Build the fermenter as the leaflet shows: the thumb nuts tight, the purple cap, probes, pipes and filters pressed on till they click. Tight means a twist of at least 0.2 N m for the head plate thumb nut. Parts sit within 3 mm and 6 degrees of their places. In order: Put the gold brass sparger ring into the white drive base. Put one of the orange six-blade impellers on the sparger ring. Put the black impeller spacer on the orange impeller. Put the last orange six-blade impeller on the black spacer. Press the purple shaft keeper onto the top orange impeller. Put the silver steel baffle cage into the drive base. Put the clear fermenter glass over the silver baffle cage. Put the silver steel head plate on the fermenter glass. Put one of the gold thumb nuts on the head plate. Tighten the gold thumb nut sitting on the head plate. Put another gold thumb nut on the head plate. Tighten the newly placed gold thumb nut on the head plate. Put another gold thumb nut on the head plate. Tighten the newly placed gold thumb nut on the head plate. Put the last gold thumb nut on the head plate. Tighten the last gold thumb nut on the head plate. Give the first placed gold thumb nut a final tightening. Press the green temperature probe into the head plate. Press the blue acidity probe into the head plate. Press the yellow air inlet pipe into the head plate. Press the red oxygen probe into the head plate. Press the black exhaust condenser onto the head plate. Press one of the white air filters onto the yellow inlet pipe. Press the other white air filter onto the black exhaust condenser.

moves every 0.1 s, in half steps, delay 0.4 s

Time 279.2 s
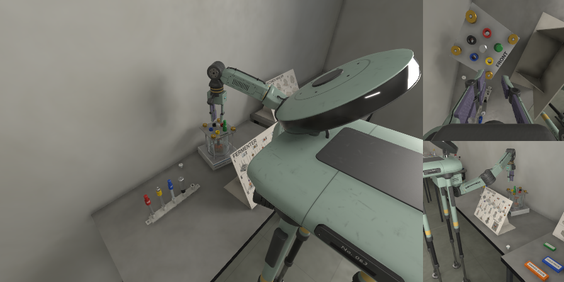C537 R498628474500600501589500455033e576601440

R431536416498492501500e456498513
R432536418498494501500e450496511
R431536416498494501500e438514519
R433534420500492500500e430528525
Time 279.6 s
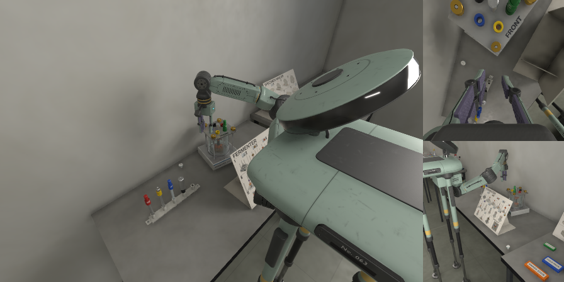C537 R484633456500600500592500460033e570599441

R432534418500492500500
R434532419498494501500
R433532417499494503500
R433534420499492503500e413526507
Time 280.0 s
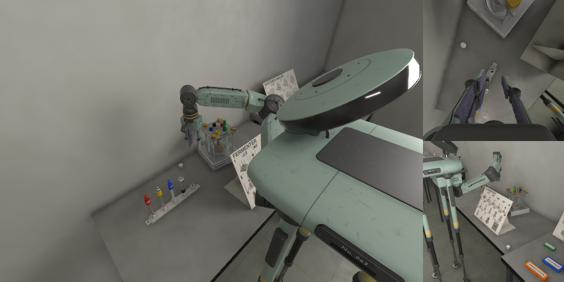C537 R469640438500600500594500465033e558599444

R433534417500492500500e407530504
R439532425498494501500e417518495
R453522443498494501500
R469516460
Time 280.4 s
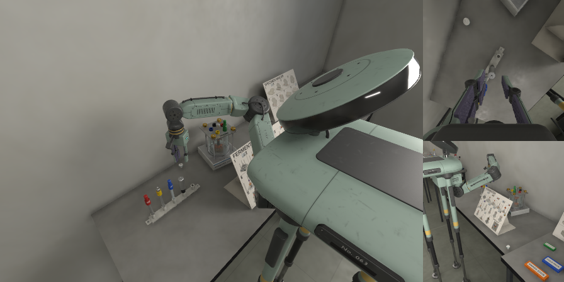C537 R454647420500600501595500470033e542601446

hold
R496502498
hold
hold
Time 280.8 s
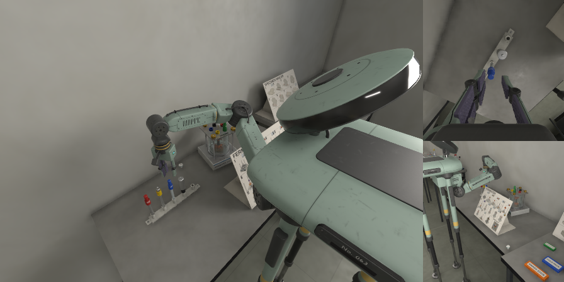C537 R443653405501600500597499475033e524605445

R498528501
R497556502
R496564501
R499556498e499518506
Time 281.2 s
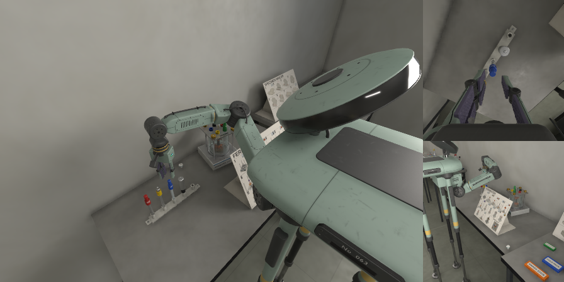C537 R442654404500600500597500475033e521606445

R502532499501500502500e502508503
hold
hold
R500500500500500500467
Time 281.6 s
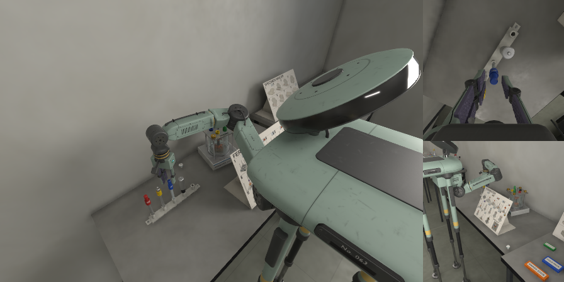C537 R441665405500600499597500475033e521610447

hold
hold
hold
hold
